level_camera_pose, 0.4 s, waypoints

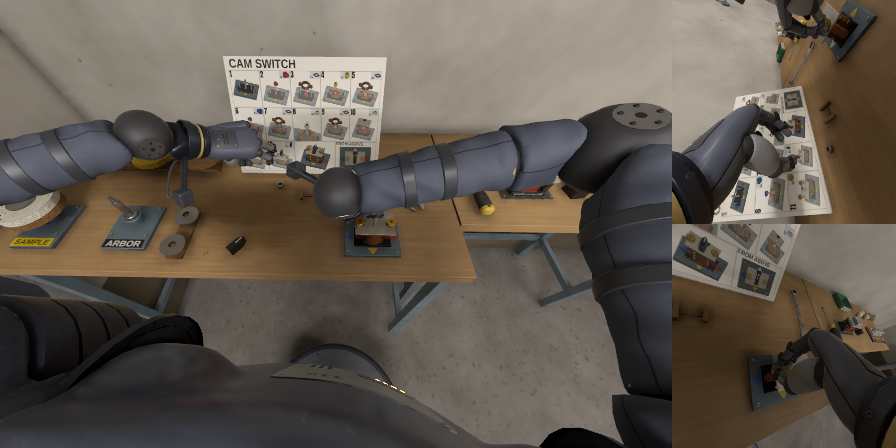R 51 448 314, -1 100 0, 59 0 81, 0, tips 24 41 122, 23 53 124, 6 61 127, -10 43 56, -22 42 51. L -183 381 435, 4 82 57, -97 16 -17, 29, tips 15 -24 125, 24 -68 125, 7 -69 125, -10 -40 66, -21 -39 59. Head 14 56. Camera 1391, 0 83 56, 100 0 0
R513612329499600500559500581000t500500500i500500500m500500500r500500500l500500500 L454595359504582557403516483029t500500500i500500500m500500500r500500500l500500500 E500500

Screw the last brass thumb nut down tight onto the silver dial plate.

R514609327500600500559500581009t492491502i501509501m500501498r500497506l500499505 L454595358504582557403516483029i499499500m500500501 E499500
